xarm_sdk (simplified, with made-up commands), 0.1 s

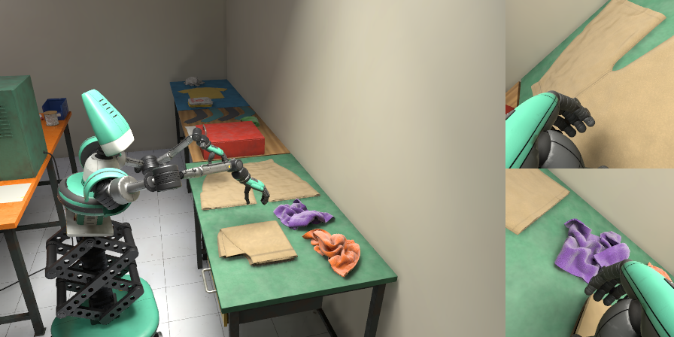R 696 -298 922, -1 1 -100, 99 -17 -1, 52, tips 15 13 124, 21 80 125, 4 80 125, -12 81 122, -27 83 109. L 669 144 904, -1 0 -100, -98 17 1, 52, tips 15 -13 124, 21 -80 125, 4 -80 125, -12 -81 122, -27 -83 109. Base. Camera 29 -1724 1841, 37 82 -43, 91 -41 1
right.set_servo_cartesian([695.7, -297.8, 921.9, -179.4, -0.3, 80.4])
right.set_gripper_position(460)
right.move_thumb(15.1, 13.3, 124.4)
right.move_index(21.0, 80.2, 125.1)
right.move_middle(4.1, 80.3, 125.4)
right.move_ring(-12.4, 81.0, 121.8)
right.move_little(-27.3, 82.5, 109.0)
left.set_servo_cartesian([669.3, 144.1, 903.9, 179.6, 0.0, -100.0])
left.set_gripper_position(461)
left.move_thumb(15.2, -13.3, 124.4)
left.move_index(21.0, -80.5, 125.4)
left.move_middle(4.2, -80.4, 125.2)
left.move_ring(-12.4, -81.3, 121.6)
left.move_little(-27.3, -82.5, 109.0)
base.move(0.0, 0.0, 0.0)

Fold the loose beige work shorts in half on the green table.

right.set_servo_cartesian([696.3, -297.8, 921.2, -179.3, -0.2, 80.4])
right.set_gripper_position(463)
right.move_thumb(15.2, 13.1, 124.4)
right.move_index(21.0, 80.8, 125.1)
right.move_middle(4.1, 80.2, 125.4)
right.move_ring(-12.4, 81.2, 121.7)
left.set_servo_cartesian([670.2, 144.1, 903.0, 179.5, 0.0, -100.0])
left.set_gripper_position(460)
left.move_thumb(15.3, -13.0, 124.4)
left.move_index(20.9, -80.3, 124.6)
left.move_middle(4.1, -80.6, 125.2)
left.move_ring(-12.4, -81.2, 121.6)
base.move(25.0, 10.8, 0.0)
